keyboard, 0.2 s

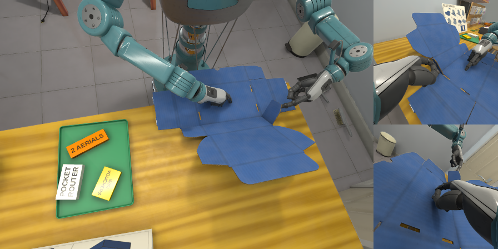R 181 633 297, 21 98 0, 98 -21 -2, 0, tips 33 78 95, 29 111 121, 6 41 64. L 430 558 328, -63 74 23, 24 -9 97, 0, tips 33 -78 95, 29 -110 121, 6 -40 64. Base. Camera 1449, 12 94 32, 99 -12 0

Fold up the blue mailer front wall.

L> w21 k4 e2 l1
